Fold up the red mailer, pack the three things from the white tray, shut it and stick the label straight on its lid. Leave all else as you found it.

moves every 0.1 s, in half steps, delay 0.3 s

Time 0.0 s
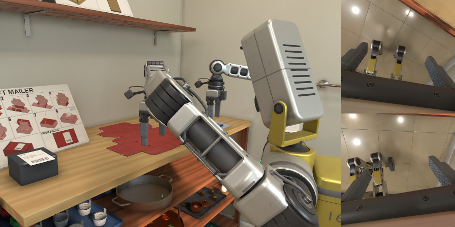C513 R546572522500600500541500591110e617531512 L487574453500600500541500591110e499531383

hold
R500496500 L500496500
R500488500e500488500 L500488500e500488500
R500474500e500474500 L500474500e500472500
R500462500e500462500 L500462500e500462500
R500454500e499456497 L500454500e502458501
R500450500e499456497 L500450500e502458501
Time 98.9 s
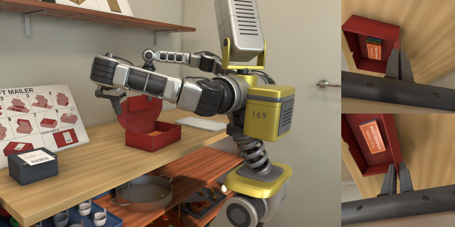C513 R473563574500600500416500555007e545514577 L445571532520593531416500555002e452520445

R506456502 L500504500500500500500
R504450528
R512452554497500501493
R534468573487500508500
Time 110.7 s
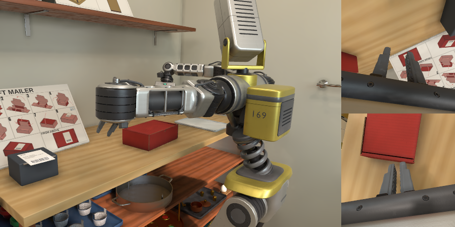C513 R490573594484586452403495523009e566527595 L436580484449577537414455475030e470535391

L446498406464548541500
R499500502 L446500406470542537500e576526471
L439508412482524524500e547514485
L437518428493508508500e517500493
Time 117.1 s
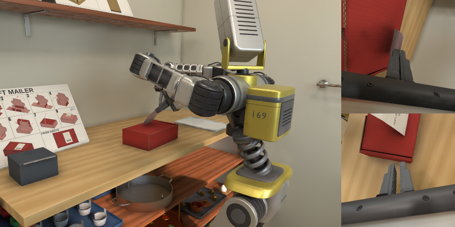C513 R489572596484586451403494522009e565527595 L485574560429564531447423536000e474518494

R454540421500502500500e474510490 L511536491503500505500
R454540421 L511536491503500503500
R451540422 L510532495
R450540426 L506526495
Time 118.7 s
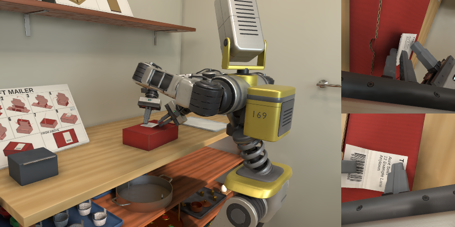C513 R470590566483585451403493523000e551535587 L488588557428561533449421535010e476526498

L529470480e511472504
L530464470e517444499
L498458441e501420471
R502514501 L457460409498500499500e463428432
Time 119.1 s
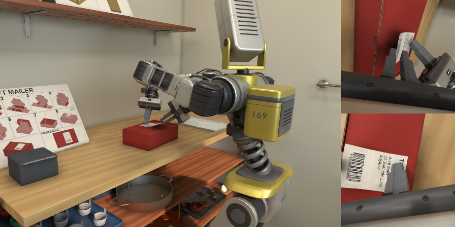C513 R470590566483585451403493523000e551535587 L492584555428561533449421535010e477524498

R505500497 L422470400494500492500e428452394
R513488492 L405484408488498484540
R529486480 L400490412485498481540
R544494472 L400488412485500481540
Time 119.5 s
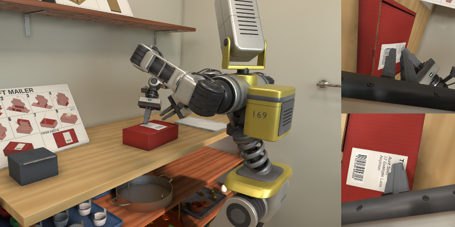C513 R471590566483585451403493523000e551535587 L489575540428562533449422535010e475510491

R534514477 L400488412486500479527
R516524490 L400490412486498479500e478514336
R505518497 L402490413486500479500
R503510499 L405488416485500481500
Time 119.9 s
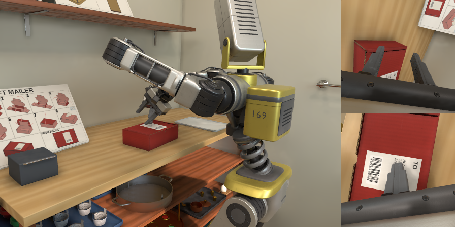C513 R477589561483586452403494523000e557533591 L467573521438574526438434543066e459507459

R508496494e504488501 L421492431488500484500
R518482489 L444494451491500489500
R531482480 L470496474
R542496473
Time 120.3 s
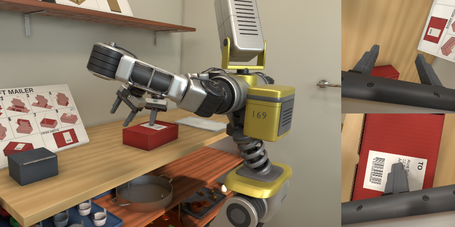C513 R478591560483586452403493523000e559533592 L447570502451585518429449548070e456512426

R531516480 L498500499
R513528492
R503522497
R503504499
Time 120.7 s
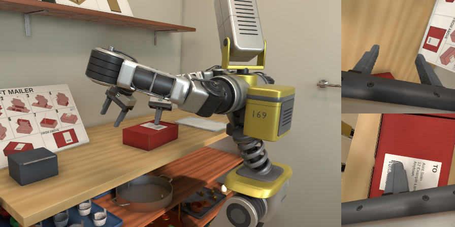C513 R485589556483586451403494523000e564530595 L441570498454587515427453550070e458515418

R510464509e512474502
R519422525
R540420554
R561450580500500500540
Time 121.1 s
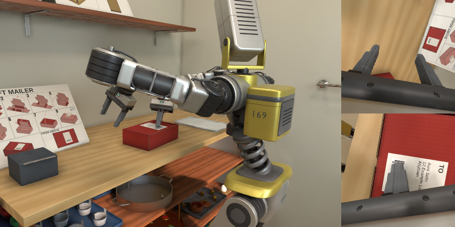C513 R487591555483586451403494523000e565532595 L441570498453587515427453550070e458515418

R573472594499500497540e575494521
R575476597498500499540e572494516
R574478599500500500529e570498511
R571482594e563504507
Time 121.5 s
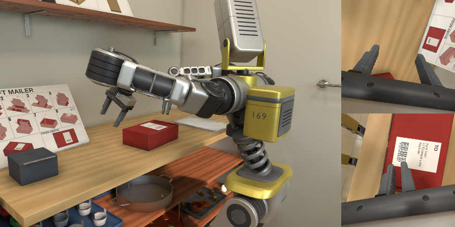C513 R497576569483586452403494523027e576526598 L441570498453587515428453550070e458516418

R558484577e545502504
R542488555e527502502
R520494529e513498500
hold
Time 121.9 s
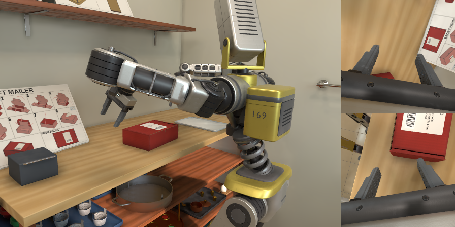C513 R512572589483586451403494523069e591526601 L441570498453587515428453550070e458516418

R500500500
hold
hold
hold
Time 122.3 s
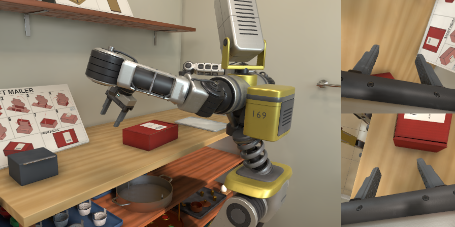C513 R516571594483586451403494523069e595525601 L441570498453587515427453550070e458515418

hold
hold
hold
hold
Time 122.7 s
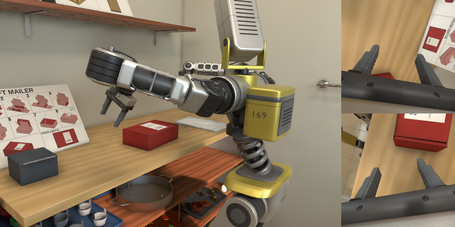C513 R516571594483586451403494523069e595525601 L441570498453587515428453550070e458515418

hold
hold
hold
hold
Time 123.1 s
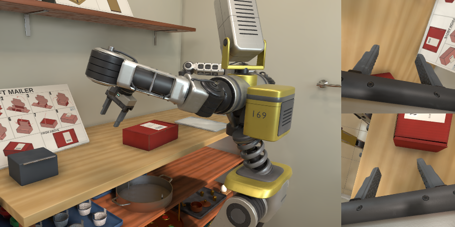C513 R516571594483586451403494523069e595525601 L441570498453587515428453550070e458515418

done
